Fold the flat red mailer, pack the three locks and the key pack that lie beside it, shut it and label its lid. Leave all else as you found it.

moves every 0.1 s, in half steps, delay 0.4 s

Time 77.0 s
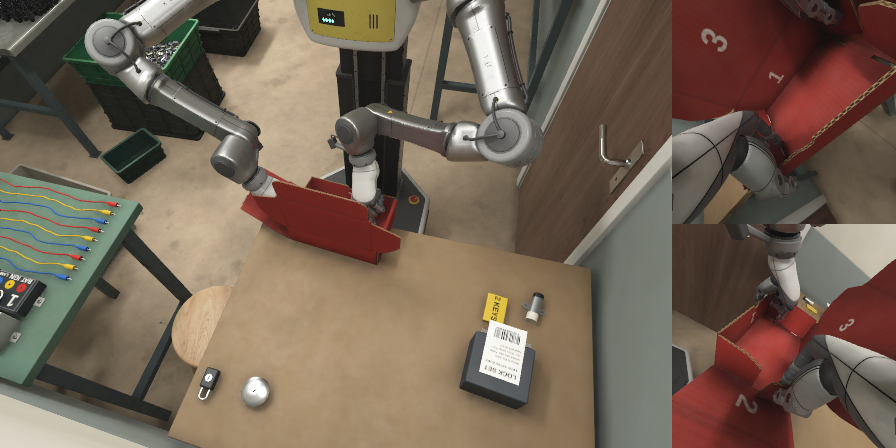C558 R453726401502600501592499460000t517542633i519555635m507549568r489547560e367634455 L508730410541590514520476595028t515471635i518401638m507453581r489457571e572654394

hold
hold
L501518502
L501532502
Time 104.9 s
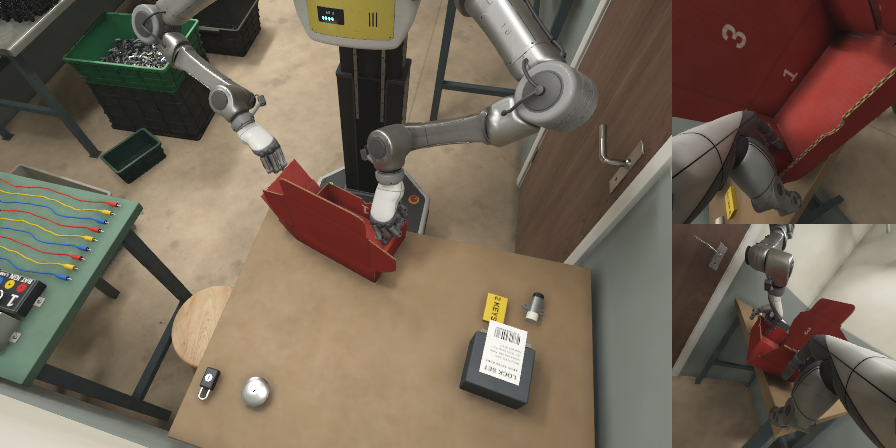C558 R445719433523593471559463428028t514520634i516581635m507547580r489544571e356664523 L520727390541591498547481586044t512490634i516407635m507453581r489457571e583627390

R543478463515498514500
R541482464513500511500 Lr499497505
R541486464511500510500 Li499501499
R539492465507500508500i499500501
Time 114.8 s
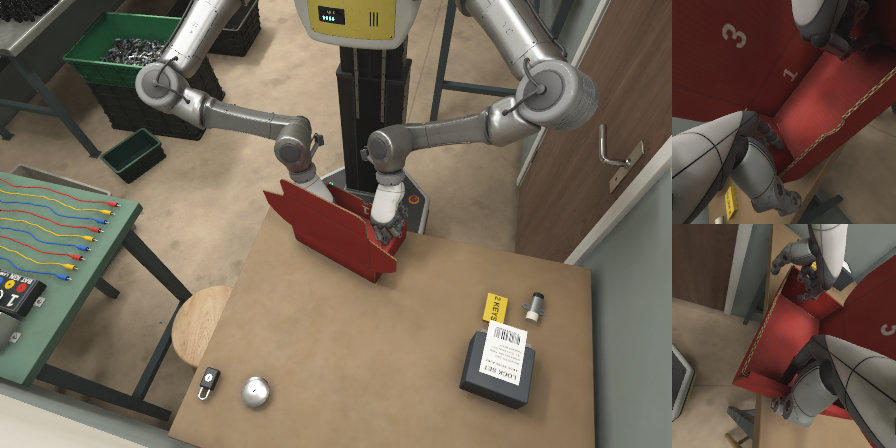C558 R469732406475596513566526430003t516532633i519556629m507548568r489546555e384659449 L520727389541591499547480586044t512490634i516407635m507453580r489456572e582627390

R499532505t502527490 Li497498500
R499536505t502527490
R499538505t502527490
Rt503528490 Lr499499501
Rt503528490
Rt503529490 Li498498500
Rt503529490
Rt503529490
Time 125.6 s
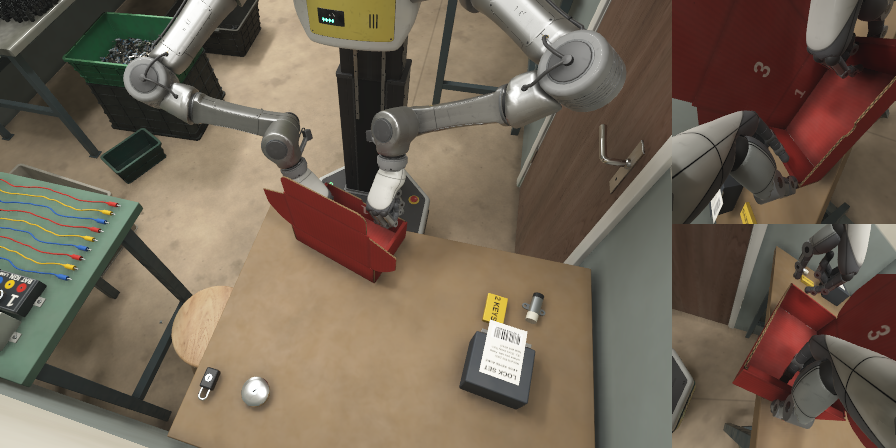C558 R469729407485598509574517435013t515529634i517568635m507548577r489546568e378656453 L518712387539592495562478576008t515469633i518436634m507453579r490457570e587614391

L495502480509534504500
R499500503 L494500478508534505500i499497500r500500501
Rr500500501 L497500479508536505500
L498504485508536502500
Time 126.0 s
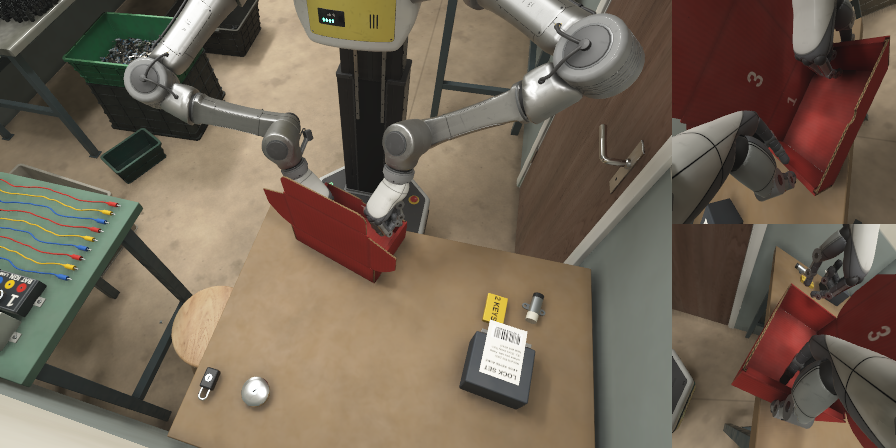C558 R469729407485598509574517435014t515529634i516571635m507547579r489544571e378656453 L517713382534593491581476554007t516467633i517434635m507453579r489457570e592608393

L500506496508534502500
L500506500509534504500
L501508502509536504500e473480493
L500510504508536502500e466476490
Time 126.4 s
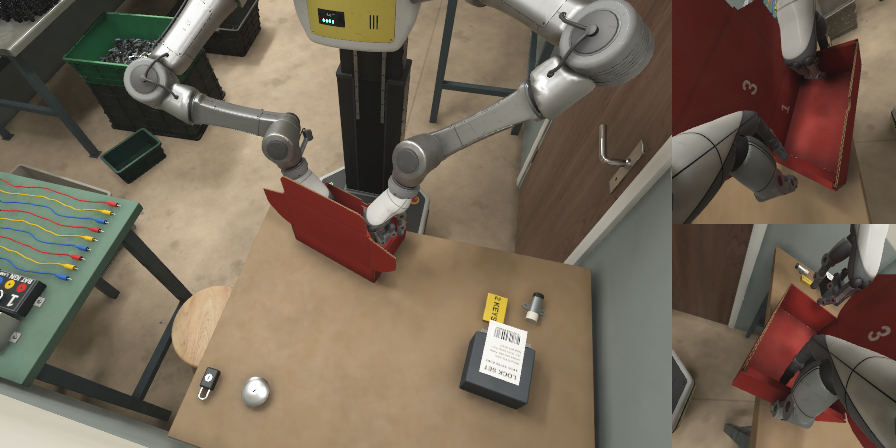C558 R469729407485598509574517435014t515529634i516571635m507547579r489544571e378657453 L516714377529595488593475529013t515470634i516429635m507453580r489457571e593603394

Rr500499500 L500510504508534502500e451470488
L500512500507530503500e443472487
L500518500505524501500e441484487
Rt500501501 L501528502503514501500e457506486
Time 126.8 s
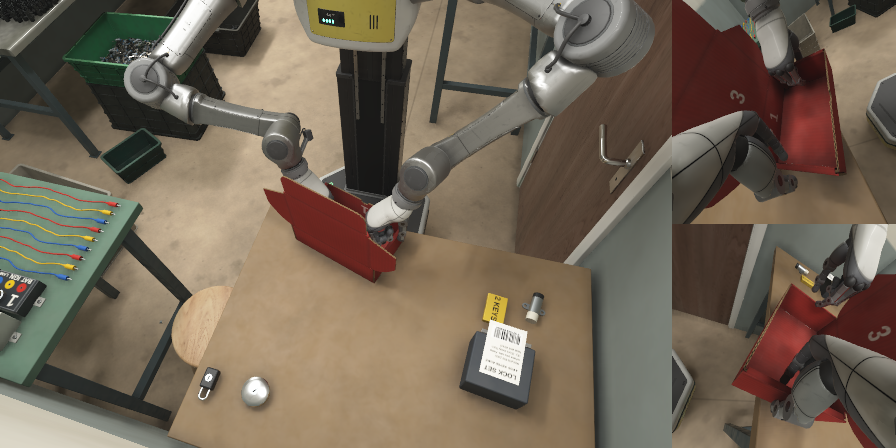C558 R469729407485598509574517435014t515529634i516571635m507547579r489544571e378657453 L516715376523596487597477501013t515470634i516429635m507453580r489457571e589598393

L500538504e481530488
Rr500501499 L501542506502502499500e497544490
Rt500502500 L499540503e498544492
L500528504e494532494
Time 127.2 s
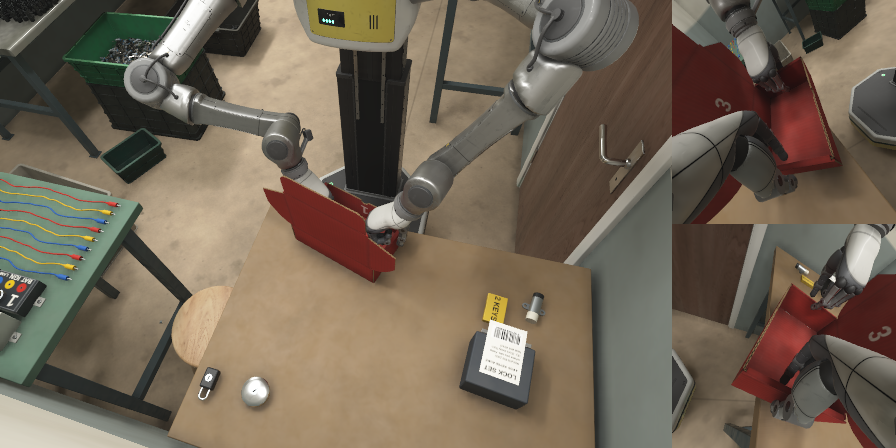C558 R469729407485598509574517435014t515529634i516571635m507547579r489543571e378657453 L515719376519597487596479480013t515470634i516429635m507453580r489457571e580593391

Rt500501500
Rr500499500
hold
Rt500502500m500500501r500499501 Lt500499500
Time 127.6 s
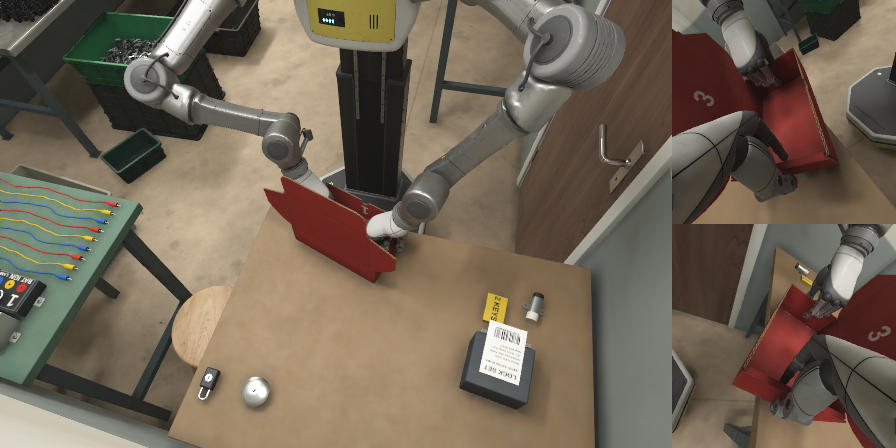C558 R469729407485598509574517435013t515530635i516571635m507547579r489544570e378657453 L515727376518598488595479478013t515470634i516429635m507453578r489457571e578601389

R500500500t501505500i500497500 L503500501t501495500i500503500
R502498499t501507499i500495500 L500492500500500500500t501494500i500504500
R503498498500500500500t500502499 L500490500i500504500
R503498501t500501499i500495500 L499492503t500500499i500504500
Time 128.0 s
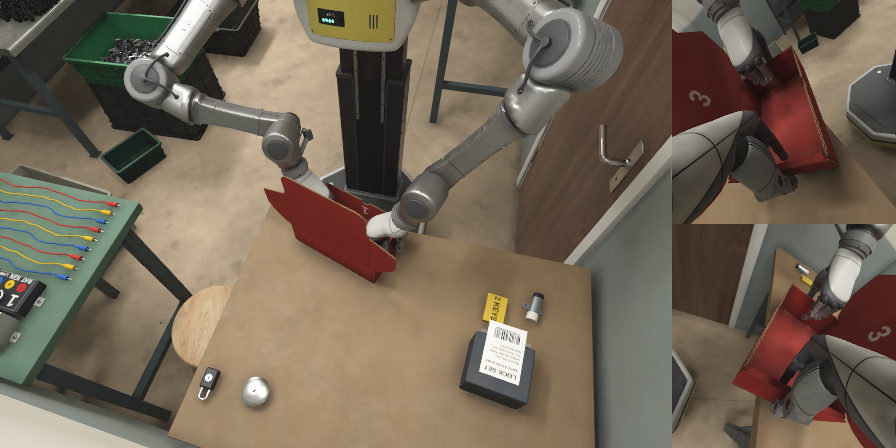C558 R469729407485598509574518435013t515530635i516571635m507547579r489544570e378656452 L515728376519597487595479478013t515470634i516428635m507453580r489456570e579602389

Ri500495500 Lt500500499i500504500
Ri500495500 Li500504500
Ri500495500 Li500505500
Ri500495500 Lt500499500i501505500
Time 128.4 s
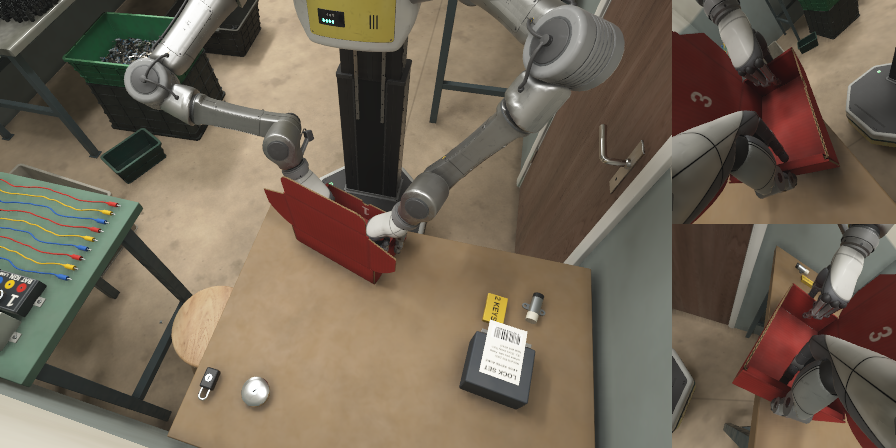C558 R469729406485598510574518435009t515531635i517566635m507547580r489544571e378656452 L515727376519597487595479477009t516467635i516432635m507453580r489457571e578601389

Ri501494500 Li501505500
Rt500503500i500497500 Li501505500
R496498486500496500500t501508498i501495497m500500499r500500499 L500498496500494500500t500499500i500505500
R488498461500488500500t501514496i502490495m500500496r500500497 L499498482500488500500t500497500i500503500
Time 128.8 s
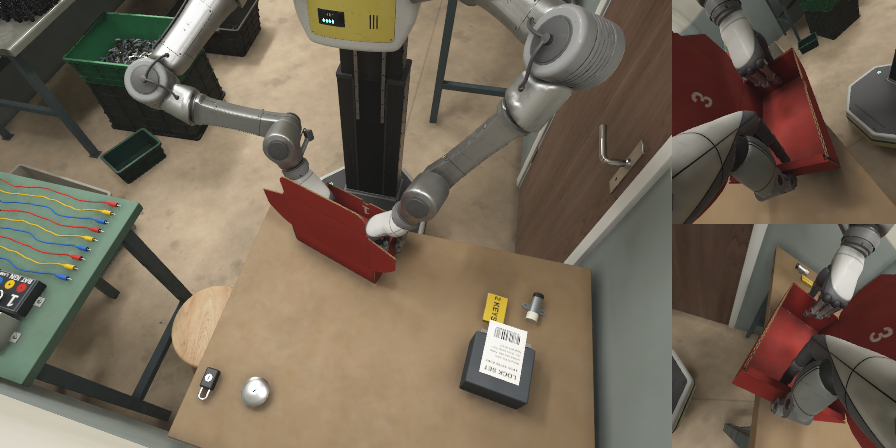C558 R469729406485598509574518435007t515531634i517561636m507547580r489544571e378656452 L515726376519597487595479478007t515469634i517437636m507453580r489457571e578601389

R481498441500482500500t502519494i503486493 L499498471500482500500t501492498i501504498m500500499r500500499
R479500433500478500500t501518495i502488495m500500497r500500497 L498500469500478500500t501487497i501508496m500500496r500500497
R478498429499478498500t502518495m500500497r500500497 L498500469500478500500t501488497
R480496428499478498500t502518495m500500497r500500497 L497498467498478501500t501487496i501508496m500500496r500500497
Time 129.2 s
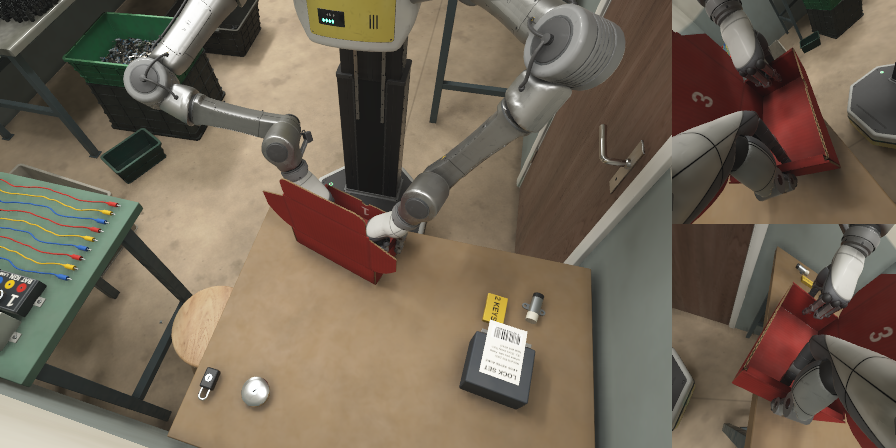C558 R469729404484598509576518437003t515532634i518555635m507547579r489544571e379656451 L515726375519597488596479481005t515469635i518443636m507453580r489457571e579601389

R483496433500478500500t501517495m500500497r500500497 L494496471498478501500t501485496i501509496m500500497r500500497
R485496439498482501500t501517495i502488495m500500497r500501497 L496496474500480500500t502484495i502510496m500500497r500500497
R491496458497488499500t501517495m500500497r500501497 L497498483500486500500t502482494i502511495m500500497r500500497
R495498484t501517495m500500497r500501497 Lt501482494m500500497r500499497
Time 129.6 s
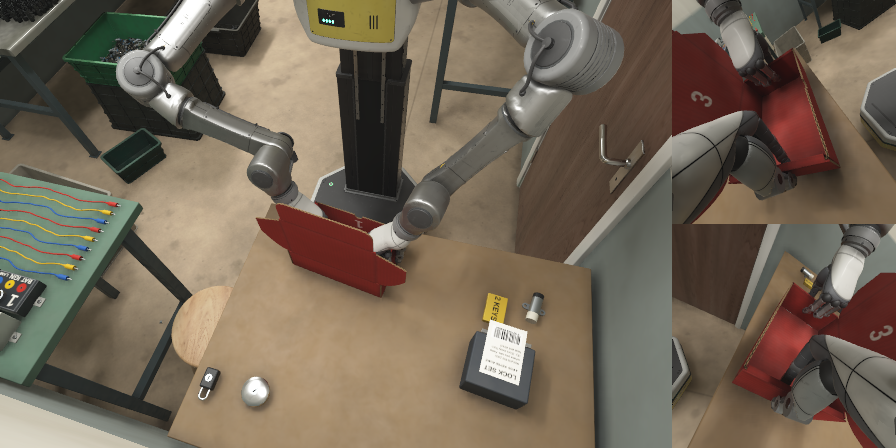C558 R464729389483598507585518450001t516533634i518554634m507548575r489544567e381646444 L515727367521597491598479496002t516467634i518445634m507453577r489457569e579603389

Rt501518495m500500497r500501497 Lt501483495m500500497r500499497
R501498506500500500500t501518495m500501497 Lt501483495m500500497r500499497
Rt501518495r500501499 L498496504t501483495m500500497r500499497
Rt501517495 Lt501483495m500500497
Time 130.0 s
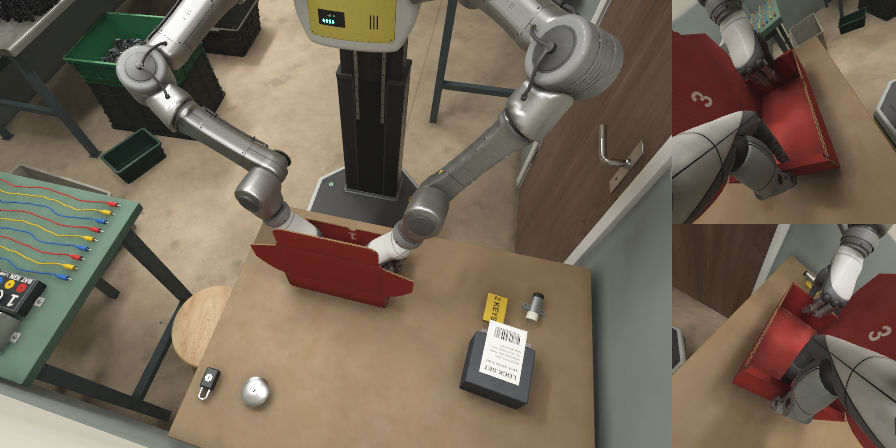C558 R461729377483598504590517461001t516533634i518554634m507548571r489545563e386640437 L514727362522597494597479508001t516467634i518445634m507452573r489457565e580605389

Rt501517494 Lt501483495m500499498r500499499 B504502500
Rt501517494 Lt501483495r500498499 B512508500
Rt501518494 Lt501483495m500499499 B523516500
Rt501518495i502489495 Lt501483495 B532523500
